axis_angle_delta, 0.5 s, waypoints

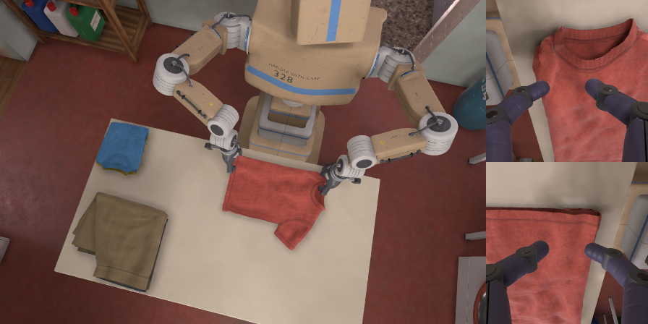R 401 -166 86, 0 14 -99, -100 0 0, 36, tips 0 -26 146, 0 26 146. L 400 159 86, 0 -14 -99, 100 0 0, 35, tips 0 26 146, 0 -26 147. Base. Camera 727 -64 1263, -27 -6 -96, -24 97 0

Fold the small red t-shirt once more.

right position: -0.1 0.0 0.0; gripper: 3.6; thumb: 0.0 0.0 0.0; index: 0.0 0.0 0.0
left position: -0.1 0.0 0.0; gripper: 3.6; thumb: 0.0 0.0 0.0; index: 0.0 0.0 0.0
base: 1.5 -0.1 0.0
